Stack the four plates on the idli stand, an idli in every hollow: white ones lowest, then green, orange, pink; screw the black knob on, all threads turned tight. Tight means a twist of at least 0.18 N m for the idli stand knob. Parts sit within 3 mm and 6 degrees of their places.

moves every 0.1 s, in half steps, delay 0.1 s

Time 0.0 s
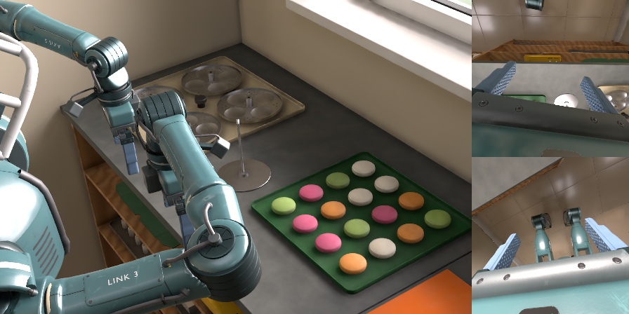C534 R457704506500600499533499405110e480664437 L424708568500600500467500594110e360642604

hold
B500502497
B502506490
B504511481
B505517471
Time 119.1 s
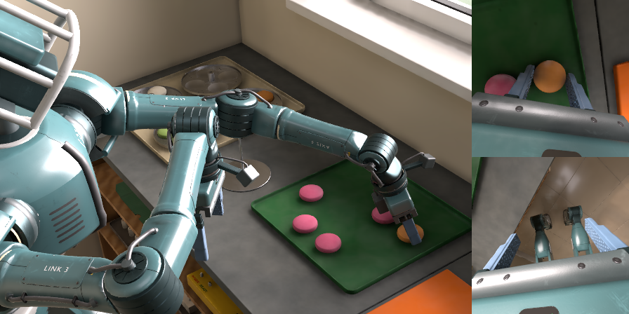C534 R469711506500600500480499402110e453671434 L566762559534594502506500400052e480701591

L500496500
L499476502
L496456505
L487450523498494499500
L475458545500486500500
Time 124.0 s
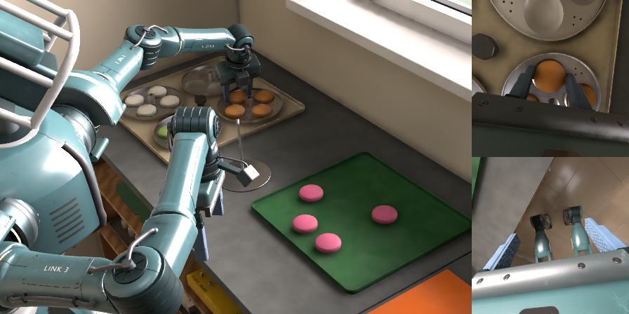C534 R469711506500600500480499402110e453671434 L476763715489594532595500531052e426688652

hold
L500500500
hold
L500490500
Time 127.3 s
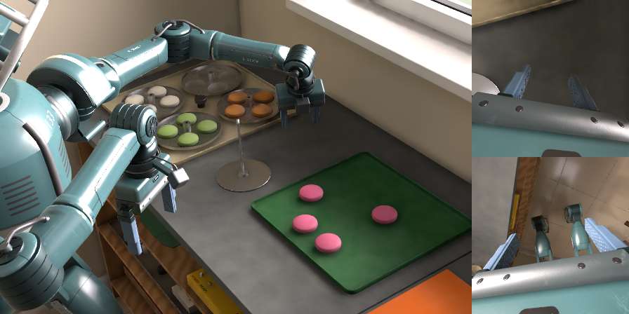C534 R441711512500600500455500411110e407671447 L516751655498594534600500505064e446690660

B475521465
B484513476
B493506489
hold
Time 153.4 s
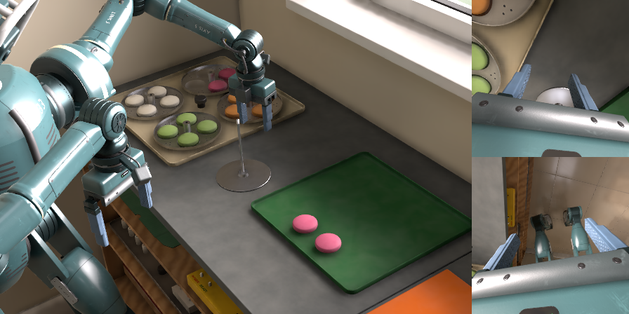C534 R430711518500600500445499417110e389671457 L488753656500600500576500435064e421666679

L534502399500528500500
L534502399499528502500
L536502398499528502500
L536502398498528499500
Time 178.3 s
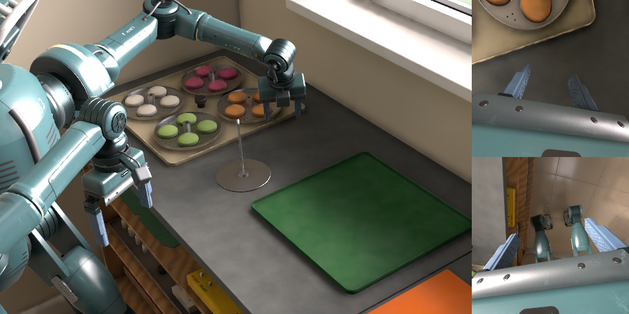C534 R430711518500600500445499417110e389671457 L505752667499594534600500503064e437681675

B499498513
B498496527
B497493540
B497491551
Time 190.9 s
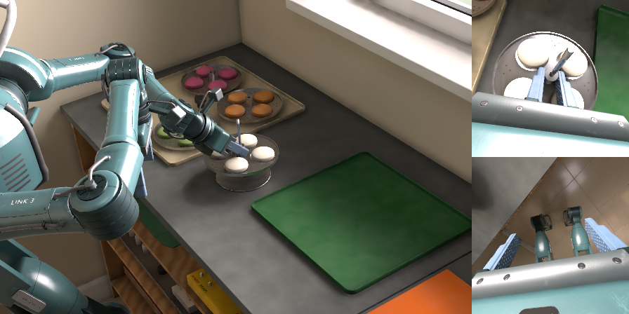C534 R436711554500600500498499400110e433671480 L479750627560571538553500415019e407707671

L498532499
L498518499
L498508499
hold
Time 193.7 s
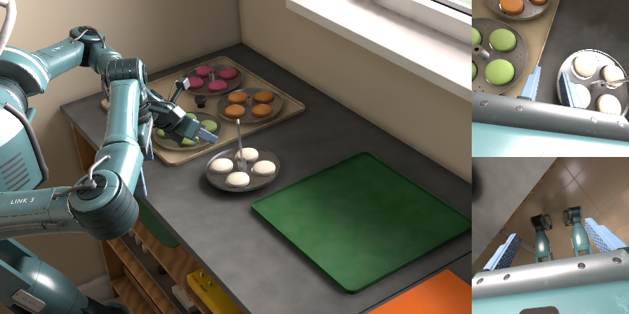C534 R436711553500600500498500400110e433671480 L457750652554571546565500424032e380696687

L450512600501482502500
L453518597502482501500
L462520577500486500500
L473516553500490500500
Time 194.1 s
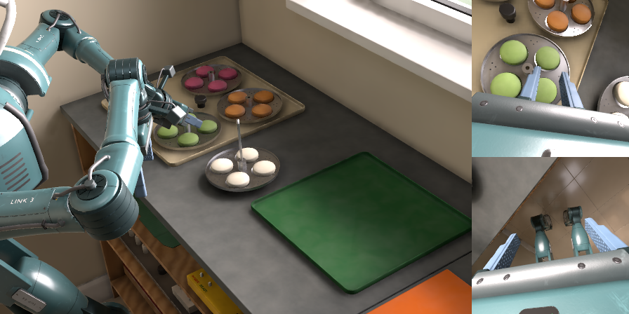C534 R436711553500600500498500400110e433671480 L448752671547571552574501432032e368688689

L487508525
hold
hold
L500504500
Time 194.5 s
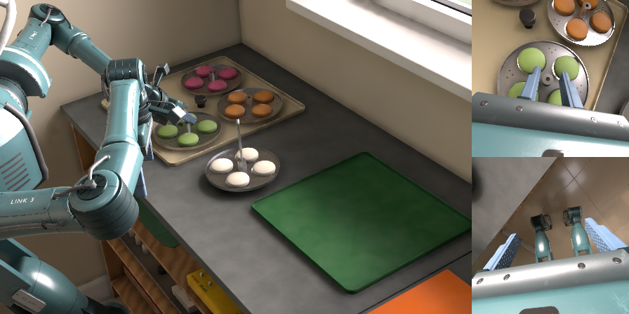C534 R436711553500600500498500400110e433671480 L444755678545571554577501436032e364685690

L500518500
L498532501
L498530501
L498520499
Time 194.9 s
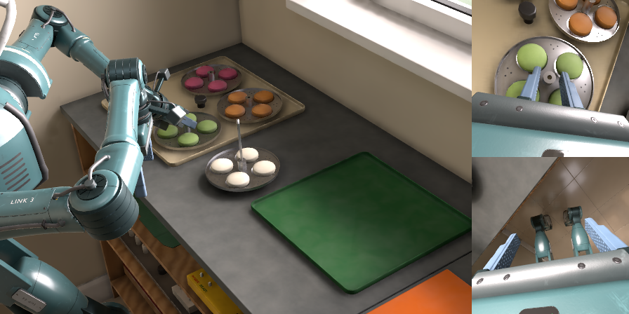C534 R436711553500600499498499400110e433671480 L444759678545571554577501436032e365687690

L500508500
hold
L500500500
hold
L500500500500500500468
hold
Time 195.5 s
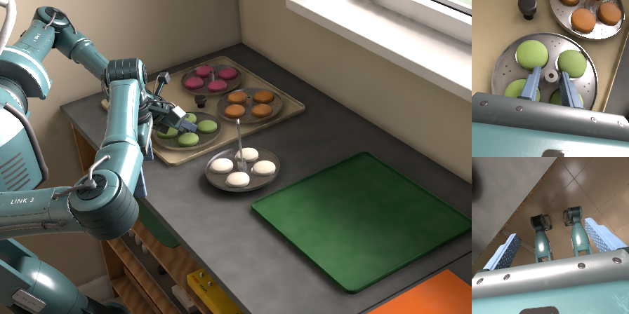C534 R436711553500600499498499400110e433671480 L444761678545571554577501436032e366687690

hold
hold
L500498500
L500488500
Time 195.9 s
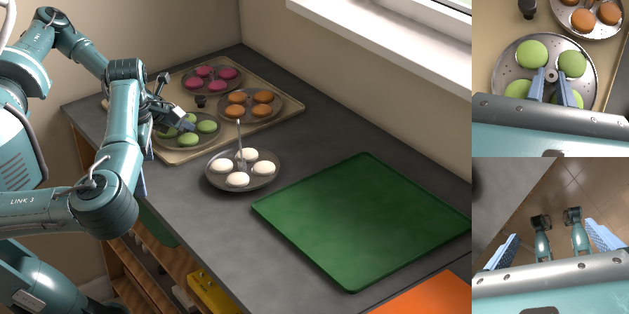C534 R436711553500600499498499400110e433671480 L444761678545571554577500436019e366687690

L501474498
L503454497
L507436491
L518420474500504500500
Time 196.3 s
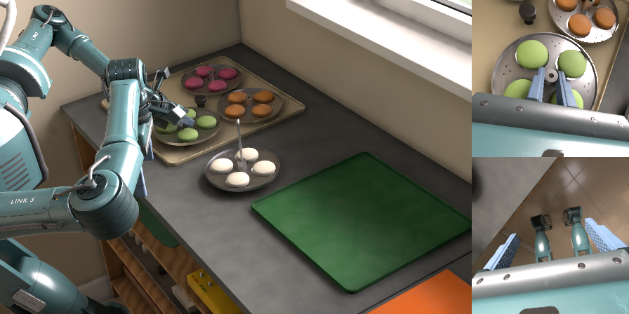C534 R436711554500600499498499400110e433671480 L444756678544571554577501436019e364686690

L533414455500508500500
L543418441501510498500
L550422433501512498500
L550426431500512500500e572524489
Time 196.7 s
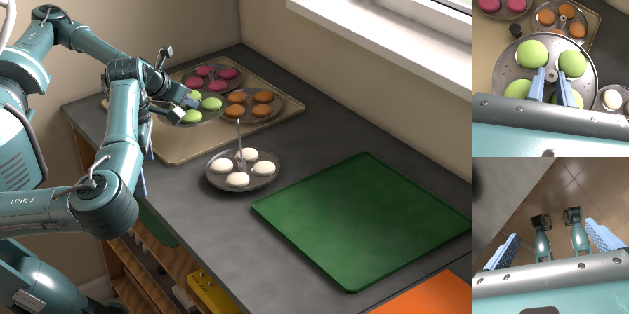C534 R436711554500600499498499400110e433671480 L451736667548571551573501431019e371688689

L551430429498512499500e579514482
L556438424498512499500
L560452417500514500500
L564476412500516500500
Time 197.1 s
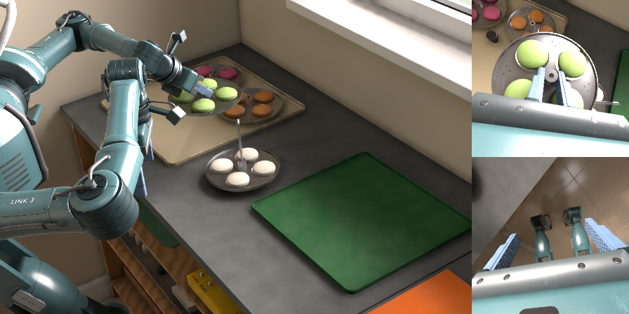C534 R436711554500600499498499400110e433671480 L463721651552572546566501425019e391692683

L563496414501516498500
L557504422501514498500
L545504434498512499500
L532502453498508499500
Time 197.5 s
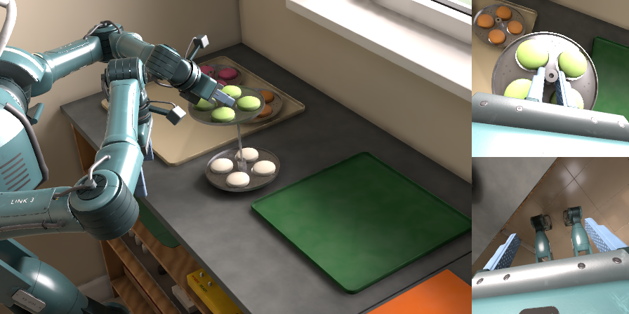C534 R436711554500600499498499400110e433671480 L475720635557571541558501419019e404695675

L521502468500506500500
L511504484
hold
L500502500
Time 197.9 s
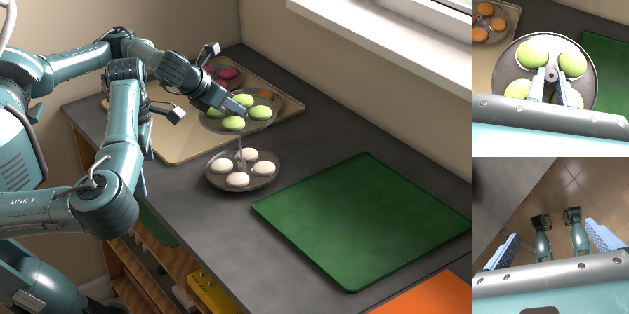C534 R436711553500600499498499400110e433671480 L480721627558571538554501416019e411696670

hold
hold
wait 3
L498498501
hold
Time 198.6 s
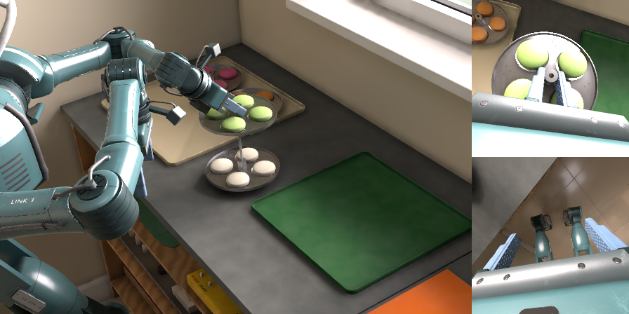C534 R436711553500600499498499400110e433671480 L480721627559571538554501416019e410697670

hold
hold
L500500500501500498500
L498500499501500496500
L498502499
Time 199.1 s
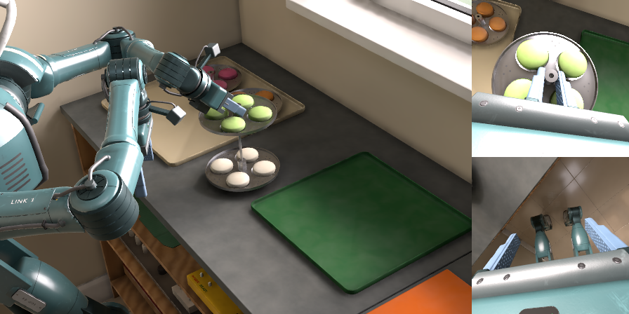C534 R436711553500600499498499400110e433671480 L480721627560571539554500416019e410697671

L498506499
L498508499
L500510500
L500510500
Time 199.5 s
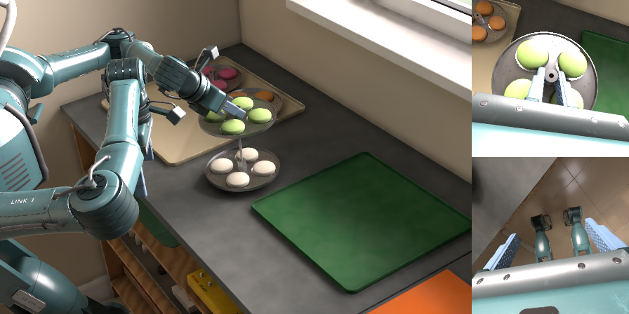C534 R436711553500600499498499400110e433671480 L480723627560570539554500416019e410698671

L500510500
L501510498
L500510500
L498508499
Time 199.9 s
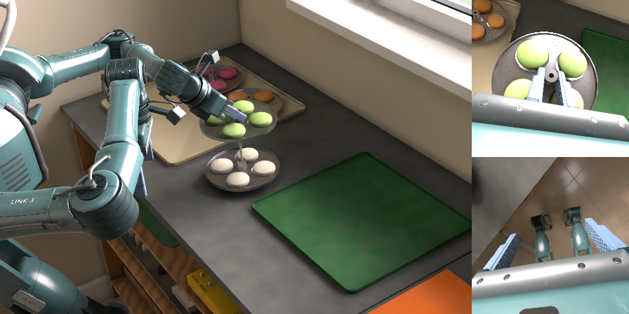C534 R436711553500600499498499400110e433671480 L480725627560570539554500416019e409698671

L498504499
hold
hold
L500522500
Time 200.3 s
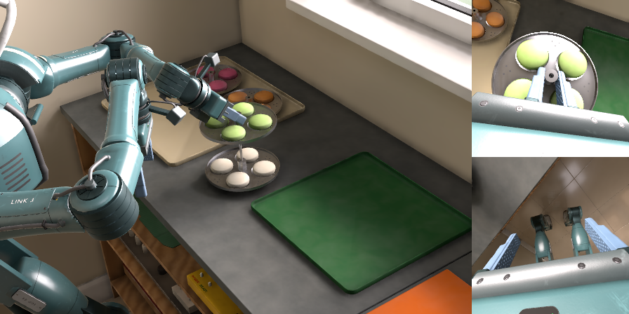C534 R436711553500600499498499400110e433671480 L480726627560570538554500416019e409699671

L500548500
L499572502
L499582502e489524501
L500574500
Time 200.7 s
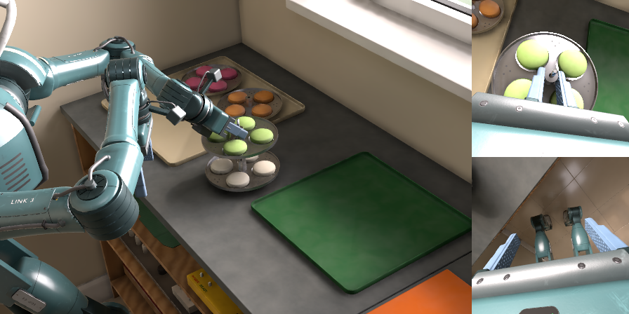C534 R436711554500600500498499400110e433671480 L480739627560571538554500416019e408703671

L500556500
L499538502
L500520500
hold
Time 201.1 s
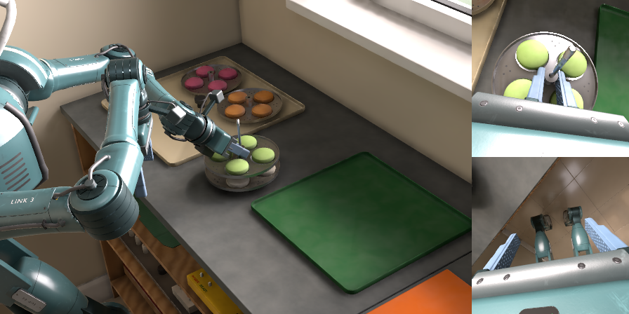C534 R436711553500600500498499400110e433671480 L480750627560571538554500416019e407707670

L500504500
hold
hold
L500500500
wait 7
L500500500500500500513
hold
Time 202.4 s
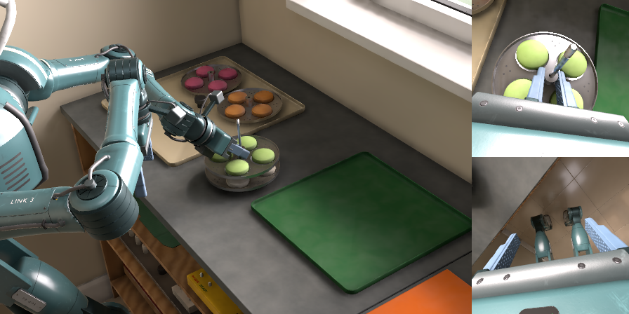C534 R436711553500600500498499400110e433671480 L480750627560570538554500416019e407707670

hold
hold
L497496497
L486486490
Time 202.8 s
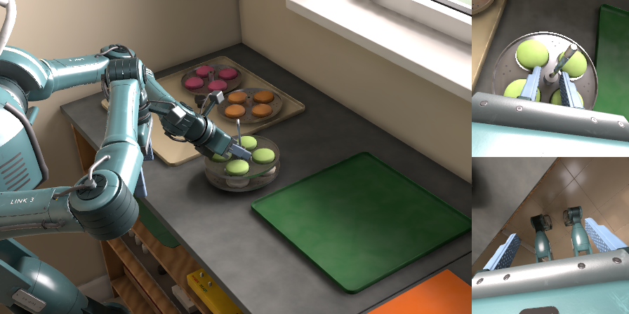C534 R436711553500600499498499400110e433671480 L480750627560570538554500416032e407707670

L472472488
L458460501500504500500
L452456522500508500500
L457472557500512500500
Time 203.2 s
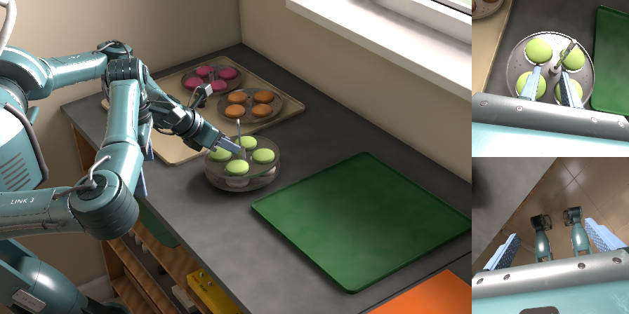C534 R436711553500600500498500400110e433671480 L473743627561570537552500415032e405705672

L470492585500514500500
L481502599500516500500
L491504601500516500500
L506508599500522500500
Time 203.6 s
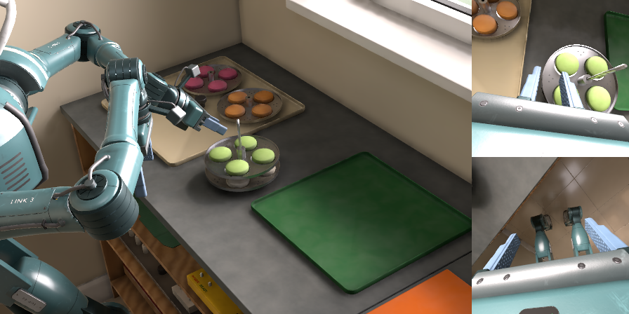C534 R436711554500600500498500400110e433671480 L467741645564571530542500409032e385696685

L519512597500526500500
L526514594500526500500
L530514593500526500500
L533516592501526498500
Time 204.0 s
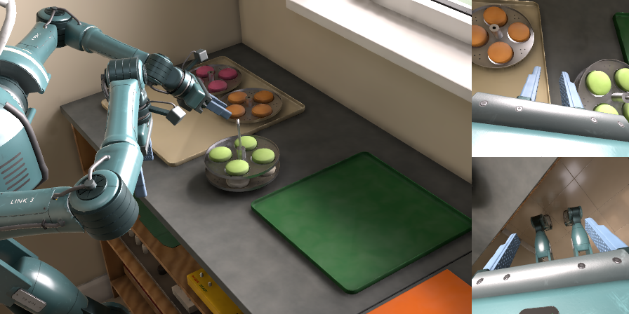C534 R436711553500600500498500400110e433671480 L471744666568571518525500403032e369688689

L533514590501526498500
L528514580500524500500
L525514569500524500500
L526516571501524498500
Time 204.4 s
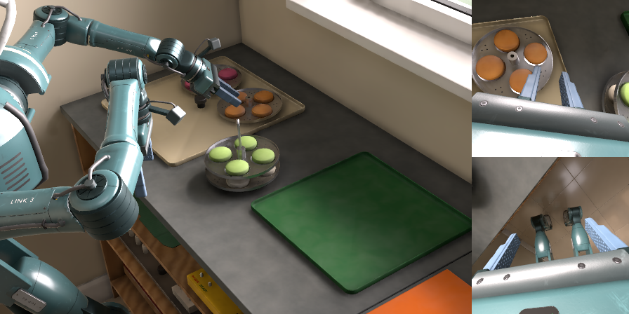C534 R436711553500600500498500400110e433671480 L478748685570571504507499400032e367687690

L529522583501520498500
L525524575502516501500
L520520557502514501500
L511514534
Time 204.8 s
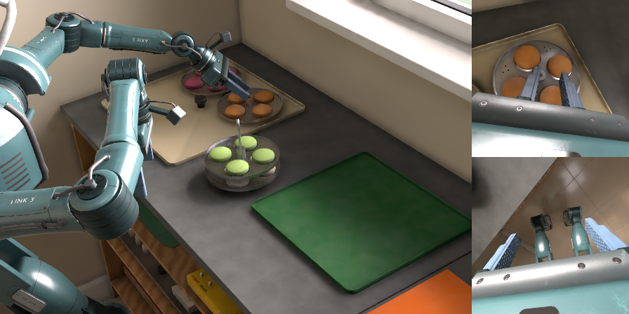C534 R436711554500600500498500400110e433671480 L484753701570571494492500400032e374691688

L505506514501504498500
hold
hold
L501504498
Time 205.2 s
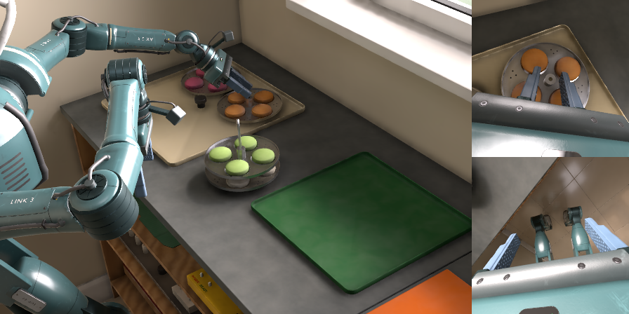C534 R436711553500600500498499400110e433671480 L485754704570570492489500401032e377694687

L501522496501498502500
L502538492
L502536494e511506497
L500524500
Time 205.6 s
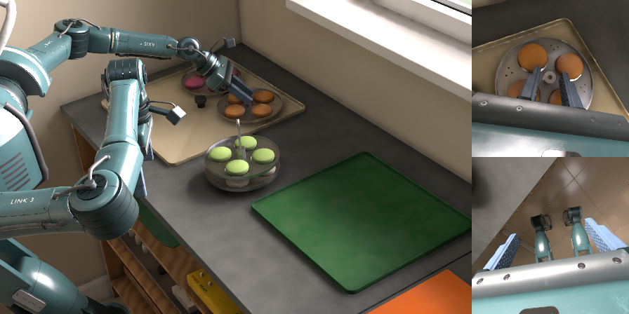C534 R436711553500600499498499400110e433671480 L485760703570571493490500401032e378695687

hold
hold
hold
L500502500500500500468
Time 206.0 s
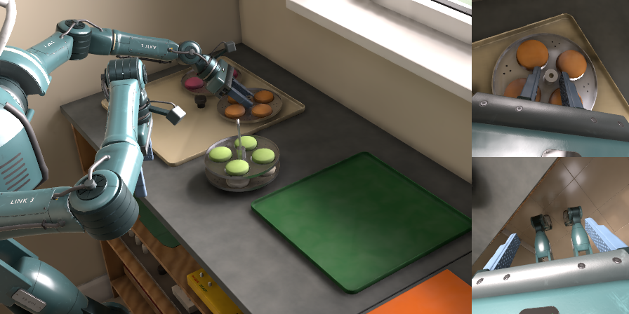C534 R436711553500600500498499400110e433671480 L485761703570571493490500401032e379696687

hold
hold
hold
hold
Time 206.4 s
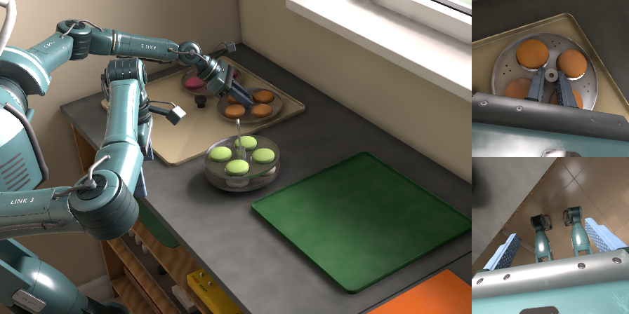C534 R436711553500600499498499400110e433671480 L485762703570571493490500401019e379696687

hold
L500492500
L501482498
L501464498
L499448496
L498434483501496498500
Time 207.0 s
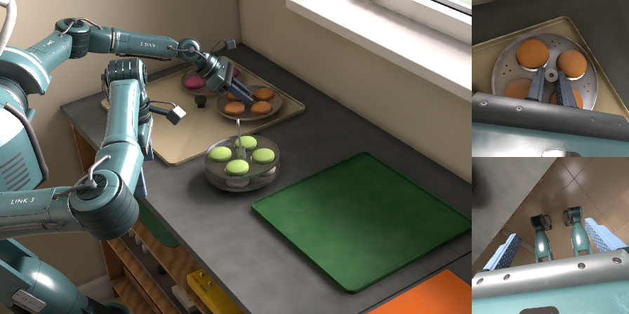C534 R436711554500600499498499400110e433671480 L486758703570571493490500401019e378694687

L498426460499490498500
L498428439498486499500
L496438422499482502500
L496444416500478500500
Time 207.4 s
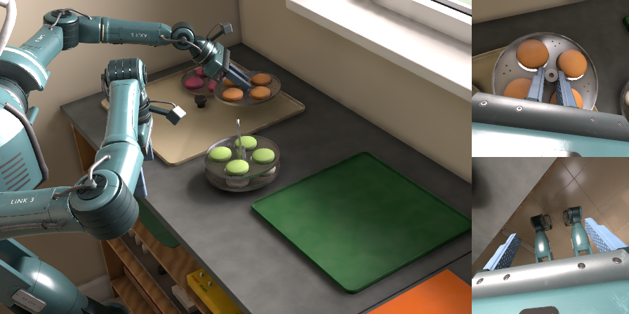C534 R436711554500600499498499400110e433671480 L485743695570571498497500400019e372689689

L496446416498478499500
L496446416498478499500
L496448416498478499500
L497448414498478499500
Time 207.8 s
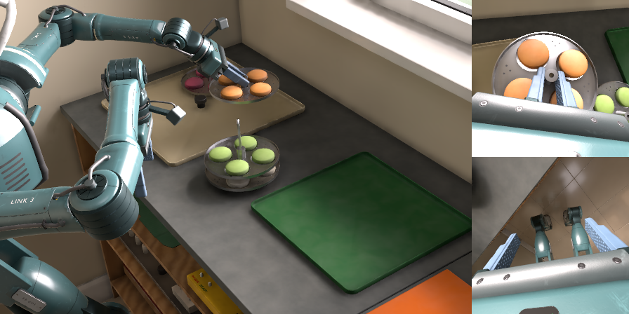C534 R436711554500600499498499400110e433671480 L483730675569571511515501401019e373688689

L497450414498478499500
L495460412500478500500
L494472407500478500500e575506475
L493486403499476502500e586508467
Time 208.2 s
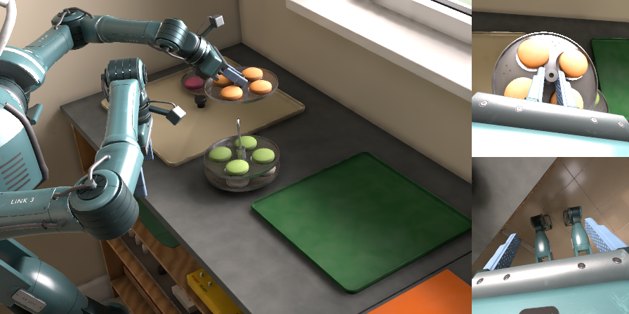C534 R436711554500600499498499400110e433671480 L482720658567571522530501405019e382689687

L494498401499474502500e592512459
L494506407500476500500
L495506422500482500500
L496506441500486500500
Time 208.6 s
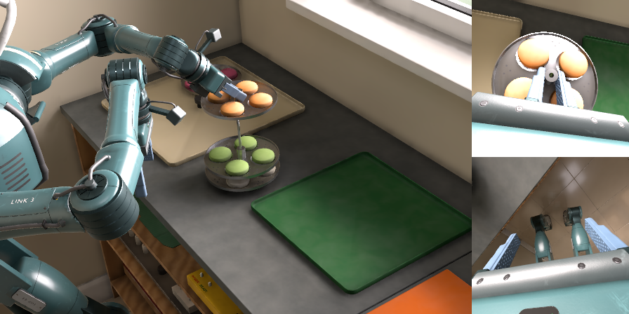C534 R436711553500600499498499400110e433671480 L481719637562571534547501412019e401692678

L497504460500490500500
L499502475500494500500
L499502489
L498504499
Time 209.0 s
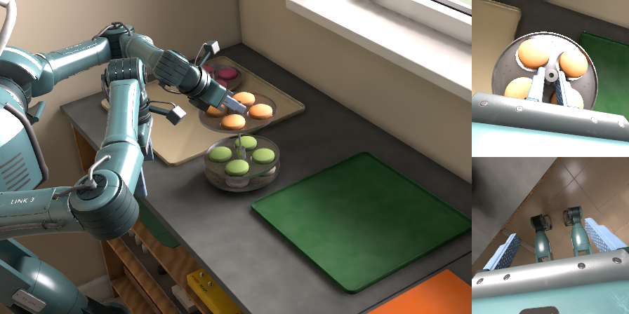C534 R436711553500600499498499400110e433671480 L480720627559570539554501416019e411694671

L499502502
hold
hold
hold
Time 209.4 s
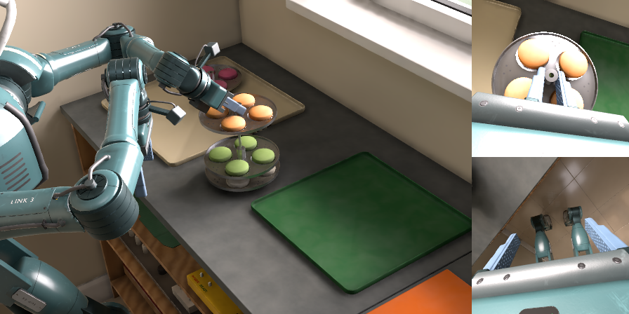C534 R436711553500600499498499400110e433671480 L480720627559571539554501416019e411694671

L498500499
L496502501498500499500
L496504501
L498508501
L500510500
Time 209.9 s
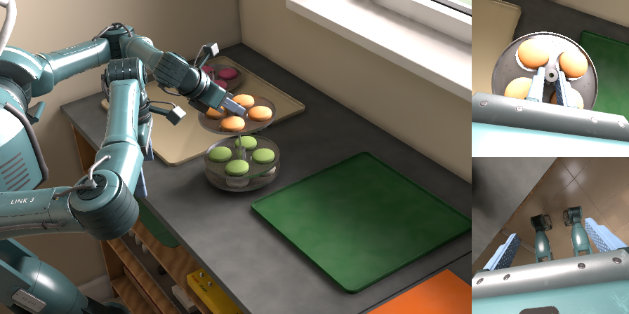C534 R436711554500600499498499400110e433671480 L480721627559571538554500416019e410694671

L500510500
L500510500
L500510500
L498508499
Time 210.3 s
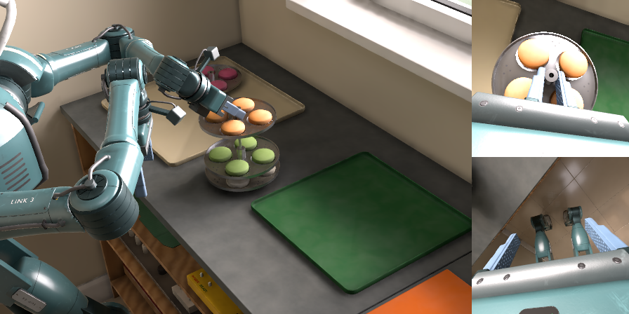C534 R436711553500600499498499400110e433671480 L480723627559571538554500416019e410695671

L498510499
L500508500
L500504500
hold
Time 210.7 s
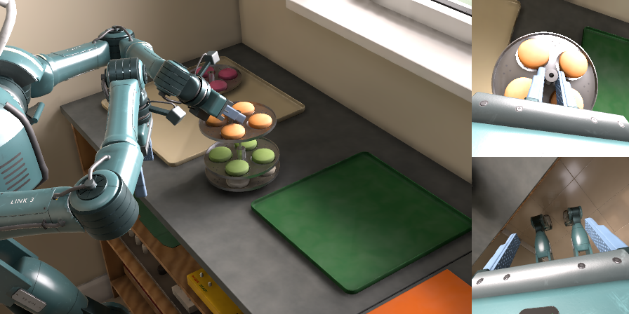C534 R436711554500600499498499400110e433671480 L480726627559571538554500416019e409696671

hold
L501502498
L500526500
L500550500
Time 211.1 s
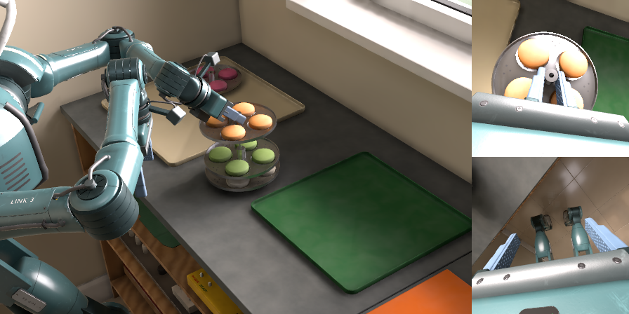C534 R436711553500600499498499400110e433671480 L480727627559571538554499416019e409696671

L500560500
L500556500
L498540499
L498522499
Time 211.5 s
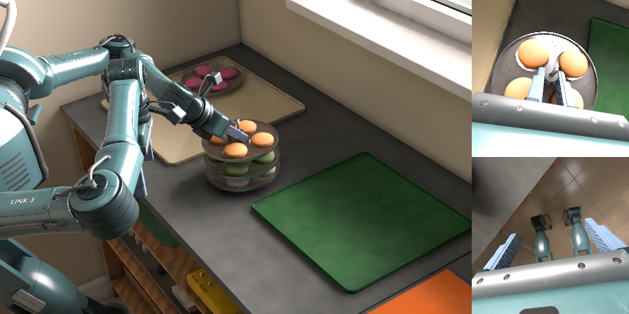C534 R436711553500600499498499400110e433671480 L480739627559571538554500416019e408701671

L500510500
hold
hold
L500502500500500500513
